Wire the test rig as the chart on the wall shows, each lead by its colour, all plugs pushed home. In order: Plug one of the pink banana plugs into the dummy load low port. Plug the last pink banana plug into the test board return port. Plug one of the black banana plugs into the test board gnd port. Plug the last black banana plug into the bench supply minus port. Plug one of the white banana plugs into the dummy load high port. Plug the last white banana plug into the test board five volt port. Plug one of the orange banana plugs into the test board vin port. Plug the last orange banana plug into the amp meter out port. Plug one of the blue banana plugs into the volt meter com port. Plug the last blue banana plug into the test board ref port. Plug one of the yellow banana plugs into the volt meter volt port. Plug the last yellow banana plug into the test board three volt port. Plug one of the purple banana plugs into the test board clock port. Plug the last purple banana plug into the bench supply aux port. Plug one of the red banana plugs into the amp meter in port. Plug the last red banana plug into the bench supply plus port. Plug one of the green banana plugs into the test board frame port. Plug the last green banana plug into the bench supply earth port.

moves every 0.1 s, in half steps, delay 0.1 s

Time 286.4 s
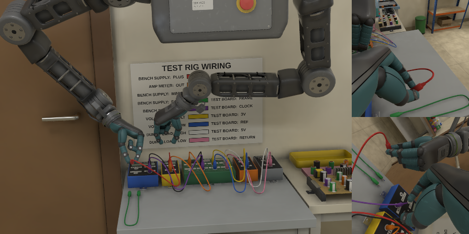C513 R485608630497592540400499495013t515527624i515567625m507543574r490540566e600562615 L458617614502587450400500495000t516464625i517443626m506455562r489457556e385510606

R497486392542500498500 L513500499
R490486394542500498500 L512502501
R478488399541500500500e464516431 L512502501
R451492419541500500500 L512500501
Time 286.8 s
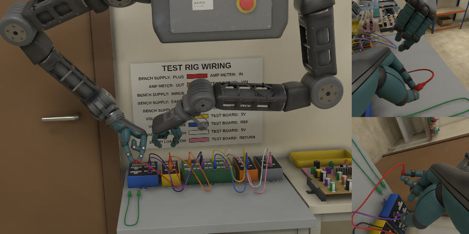C513 R483605608498576565400500496013t515527624i515567625m507543574r490540566e596566597 L461617615502587450400500496000t516464625i517443626m506455562r489457556e386511608

R423500447541500500500 L512500501
R413516476537498499500 L510500501
R425534495531498500500 L510500501
R457542507518500501500 L510500501
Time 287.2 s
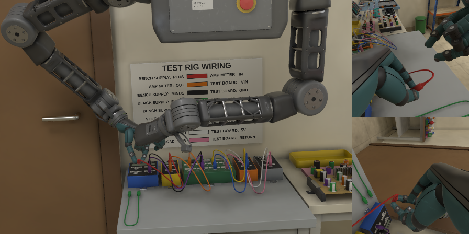C513 R468605599497555583400502496013t515527624i515567625m507543574r490540566e577567590 L463617614502586450400500496000t516464625i517443626m506455562r489457556e386512609

R483538508 L506500501
R499524504
hold
R500500500
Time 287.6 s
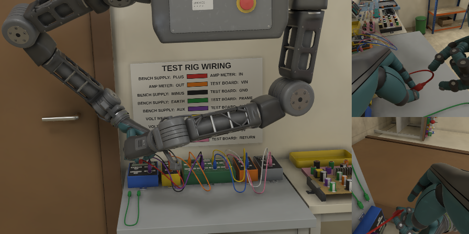C513 R464611600497550586400501496013t515527624i515567625m507543574r490540566e574567590 L465617615502587450400500496000t516464625i517443626m506455562r489457556e387512609

hold
hold
hold
R500514525t500504500i500496500
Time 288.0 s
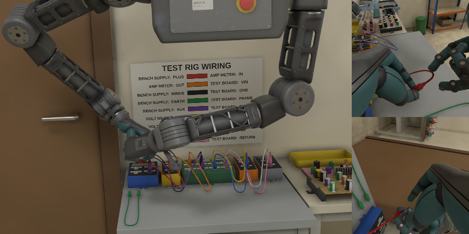C513 R464611600497551586400501496013t515527624i515567625m507543574r490540566e574567590 L464617615502587450400500496000t516464625i517443626m506455562r489457556e387512609

R501526546
R502522540t500504500i500496500
Rt500503500i500496500
Rt500503500i500496500
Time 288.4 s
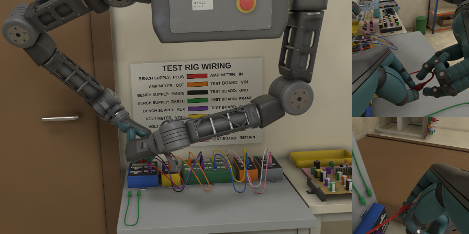C513 R465615607497551586400501496006t515531624i515562625m507543574r490540566e574567593 L464617615502587450400500496000t516464625i517443626m506455562r489457556e387512609

R500500500t500503500i501495500
Rt500503500i501495500
Rt500503500i501495500
Rt500504500i499500500
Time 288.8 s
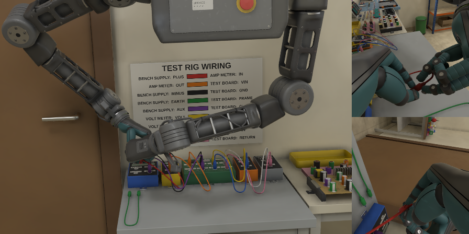C513 R464615607497551586400501496000t515535624i516557626m507543574r490540566e574567593 L464617615502587450400500495000t516464625i517442626m506455562r489457556e387512609

R500500500
Rt500504500
Rt500504500
Rt500502499i501495499
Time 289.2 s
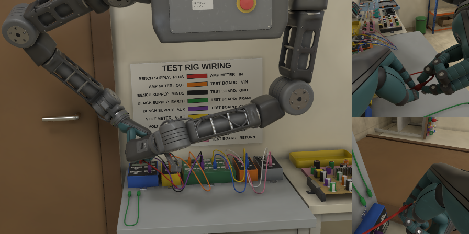C513 R465615607497551586400501496000t515538624i516559626m506543574r490540566e574567593 L464617615502587450400500496000t516464625i517443626m506455562r489457556e387512609

Rt501506498i502490497m500500497r500500498
Rt501507498i502489497r500500497
Ri501491497m500500497r500500497
Rm500500497r500500497
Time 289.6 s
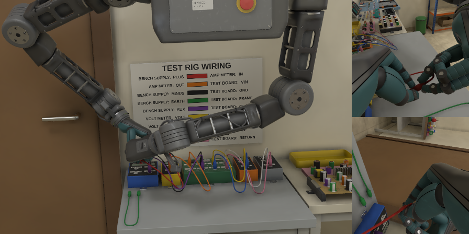C513 R464615607497551586400501496000t515539624i516556626m507543571r490540563e574567593 L464617615502587450400500495000t516464625i517442626m506455562r489457556e387512609

Ri501491497m500500497r500500497
Rm500500497r500500497
hold
Rm500500497r500501497
Lt501492497i501508497
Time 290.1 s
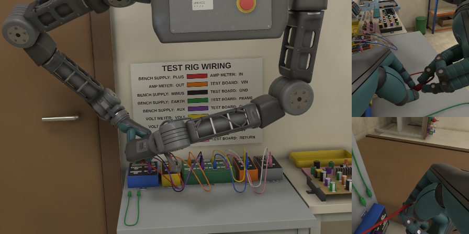C513 R464615607497551586400501496000t515538624i516556626m507544567r490541559e574567593 L464617615502587450400500495000t516464625i517442626m506455562r489457556e387512609

Rm500500497 Lt500497499i500503499
Rm500501498r500501499 Lt500501500i500499500
L500498500t500503500i500497500
Lt500505500i500495500
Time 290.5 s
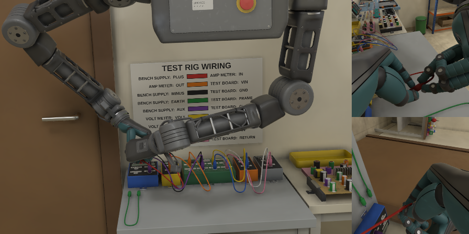C513 R464615607497551586400501496000t515538624i516556625m507544565r490542557e574567593 L464617615502587450400500496002t516465625i516441626m506455562r489457556e387512609

Li499496499m500501505r500502504
Li499498500m500502507r500501505
Li499500500m500501504r500500506
Lm500502504r501501506
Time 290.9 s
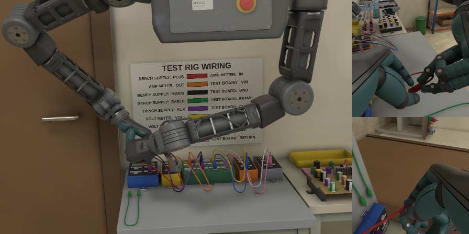C513 R465615607497551586400501496000t515538624i516555625m507545564r490542557e574567593 L464617615502587450400500496007t516469625i516436626m506456568r489458560e387512609

Lm500501504
L500496502t499500500r500501503
L499482510i500501500m500500502e499488506
L495468519m500499502r500500501
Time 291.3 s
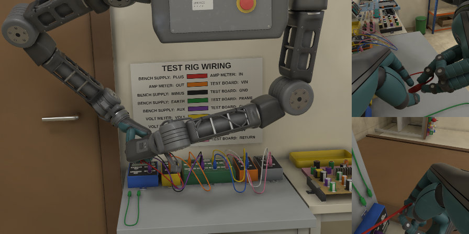C513 R465615607497551586400501496000t515538624i516555625m507545564r490542557e574567593 L464616615502587450400500496007t515469625i515437626m506458572r490460566e386511609

L471470515
R500500502 L443482504
R498498510496500499500 L421498488504500501500m500499501
R496496524488500499500 L410510479508500500500
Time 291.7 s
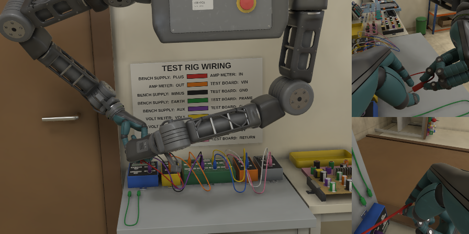C513 R464615607497551586400501496000t515538624i516555625m507545564r490542557e575567593 L457611617502587450400500495007t515469625i515437626m506457573r490460566e383505603

R492494546476500498500 L409518475508500500500
R490492563465500499500 L413520476508500500500
R488488569465500499500 L423516480508500500500
R488488561467500500500 L433514481508500500500
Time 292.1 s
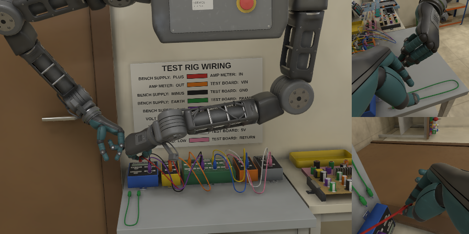C513 R463614617498566575400501496000t515538624i516555625m507545564r490542557e576567599 L438615612502590456400500495007t515469625i515438626m507456574r490460566e380500594

R491492549471500499500 L450510485
R494494548475502500500 L471506491504502501500
R491492558471502501500 L488504497
R488490569463500499500
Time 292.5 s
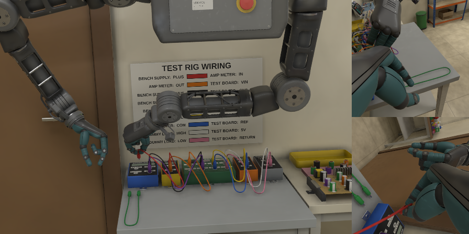C513 R461613629499582557400501496000t515538624i516555625m507545564r490542557e575565606 L429617610502591460400500496007t515469625i515438626m507456574r490460566e380499591

R486488577461500498500
R486490577459500500500e482470584
R489492574459500500500e484456603
R488492578459500500500e480444609
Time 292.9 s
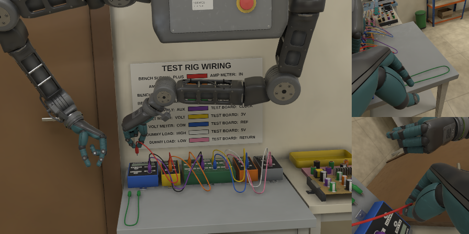C513 R458612642499594535400501495000t515538624i516555625m507545564r490542557e572559623 L429617610502591459400500496007t515469625i515438626m507456574r490460566e380499591

R487502575459500500500e475438599
R490514570459502498500e468436583
R493534560467502500500e464450553
R495550544477502500500e462474519
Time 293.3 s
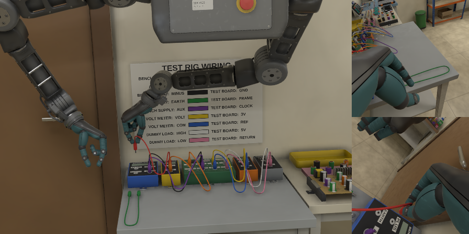C513 R456614656501600508400501496000t515538625i516555625m507545564r490542557e565547640 L429617610502591460400500496007t515469625i515438626m507456574r490460566e380499591

R498554522e468494496
R498540510496500501500
R499522504
R500508500 L500500500
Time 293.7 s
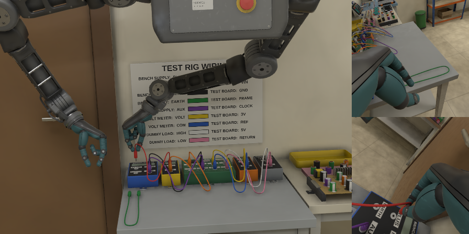C513 R455623661500600500400500496000t515538625i516555625m507545564r490542557e560546639 L429617610502591460400500496007t515469625i515438626m507456574r490460566e380499591

hold
hold
hold
hold
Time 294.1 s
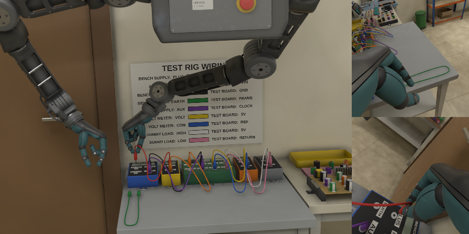C513 R455624661500600500400500496000t515538625i516555625m507545564r490542557e560546639 L429617610502591460400500496007t515469625i515438626m507456574r490460566e380499591

R502502499
R505510495498500500500
R506518493496500501500
R501520496
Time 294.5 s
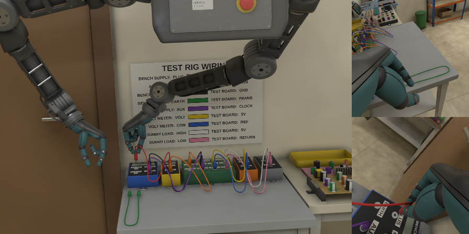C513 R456625660500600499400500496000t515538625i516555625m507545564r490542557e560547638 L429617610502591460400500496007t515469625i515438626m507456574r490460566e380499591

R496516501
R495514503
R495512503
hold
